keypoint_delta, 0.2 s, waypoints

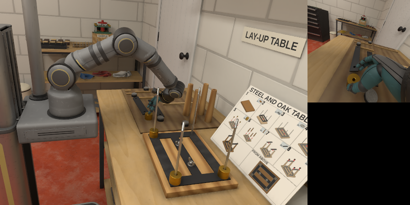R 25 508 1070, -50 87 -1, -2 0 100, 51, tips 13 8 105, 20 71 105, 5 72 105. Base. Camera 571, 4 40 92, 100 -9 0

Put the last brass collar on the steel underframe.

R500516499499501495499501504t500500500i500499500m500500499
